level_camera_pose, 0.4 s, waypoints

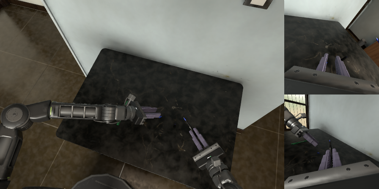R 186 836 223, -33 31 89, 81 -39 44, 9. L 28 927 351, 79 58 21, 42 -27 -86, 27. Camera 1010, -4 90 44, 100 4 0
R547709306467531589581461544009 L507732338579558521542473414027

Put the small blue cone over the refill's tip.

R546709306467531589581461544000 L509738337548585521542499409027
